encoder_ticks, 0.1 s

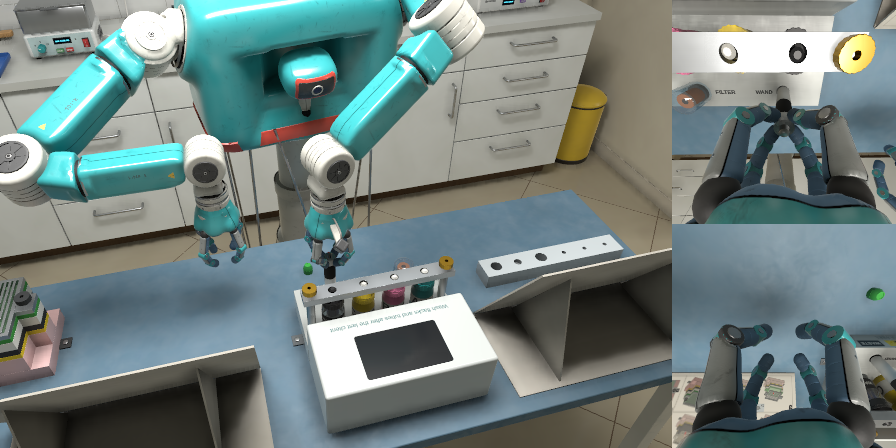R joints 41 62 -61 138 64 -91 43, 277 -247 130, 0 0 -100, 80 59 0, 38, tips 0 -26 123, 26 0 123, 0 26 123, -26 0 123. L joints 106 5 -110 78 -67 54 29, 393 -72 150, 1 -2 -100, 60 -80 2, 15, tips 0 14 121, 14 0 121, 0 -14 120, -14 0 120. Torso joints 586. Base. Camera 1054 -320 838, -71 28 -65, 39 92 -2
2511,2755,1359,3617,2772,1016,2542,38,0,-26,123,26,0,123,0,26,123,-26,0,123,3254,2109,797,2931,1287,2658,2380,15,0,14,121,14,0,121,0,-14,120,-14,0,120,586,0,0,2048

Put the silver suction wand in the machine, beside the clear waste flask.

2511,2754,1359,3616,2772,1015,2542,39,0,-26,123,26,0,123,0,26,123,-26,0,123,3236,2096,785,2918,1276,2646,2380,0,0,-12,101,-22,0,88,0,22,89,22,0,90,586,0,0,2048
